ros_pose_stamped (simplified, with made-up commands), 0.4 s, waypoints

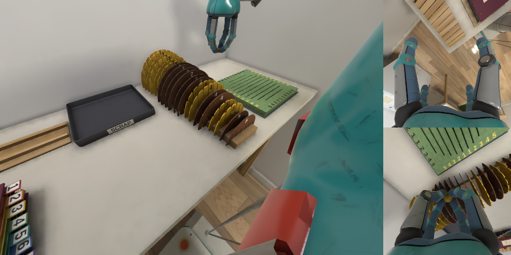R 397 -438 134, 1 -1 -100, -12 99 -1, 13, tips 0 -11 123, 13 0 123, 0 15 123, -13 0 123. L 343 464 347, 0 1 -100, 0 -100 -1, 126, tips 0 73 123, 73 0 123, 0 -73 123, -73 0 123. Base. Head -45 46. Camera 133 -57 249, 49 -49 -72, -71 -71 0
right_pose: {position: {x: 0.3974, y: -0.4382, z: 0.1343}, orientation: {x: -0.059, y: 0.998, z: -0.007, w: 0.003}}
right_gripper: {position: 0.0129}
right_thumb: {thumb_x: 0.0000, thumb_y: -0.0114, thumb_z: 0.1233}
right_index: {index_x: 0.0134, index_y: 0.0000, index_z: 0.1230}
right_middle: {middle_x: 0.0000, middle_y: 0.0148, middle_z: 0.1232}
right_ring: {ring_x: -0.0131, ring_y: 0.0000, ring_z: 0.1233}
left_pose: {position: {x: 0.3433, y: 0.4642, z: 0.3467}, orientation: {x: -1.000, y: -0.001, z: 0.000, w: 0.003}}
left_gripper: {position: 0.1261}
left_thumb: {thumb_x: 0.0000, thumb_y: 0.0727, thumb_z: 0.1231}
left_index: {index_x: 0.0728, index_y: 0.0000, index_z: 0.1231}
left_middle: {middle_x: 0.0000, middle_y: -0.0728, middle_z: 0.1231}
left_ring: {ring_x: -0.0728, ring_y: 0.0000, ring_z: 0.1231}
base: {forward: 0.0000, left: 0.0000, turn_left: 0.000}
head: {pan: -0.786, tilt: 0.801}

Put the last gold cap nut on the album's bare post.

right_pose: {position: {x: 0.4280, y: -0.3696, z: 0.1550}, orientation: {x: -0.184, y: 0.983, z: -0.001, w: 0.001}}
right_gripper: {position: 0.0000}
right_thumb: {thumb_x: 0.0000, thumb_y: -0.0028, thumb_z: 0.1189}
right_index: {index_x: 0.0018, index_y: 0.0000, index_z: 0.1172}
right_middle: {middle_x: 0.0000, middle_y: 0.0028, middle_z: 0.1172}
right_ring: {ring_x: 0.0003, ring_y: 0.0000, ring_z: 0.1167}
left_pose: {position: {x: 0.3436, y: 0.4643, z: 0.3465}, orientation: {x: -1.000, y: -0.001, z: 0.001, w: 0.003}}
base: {forward: 0.0001, left: 0.0000, turn_left: 0.000}
head: {pan: -0.784, tilt: 0.801}
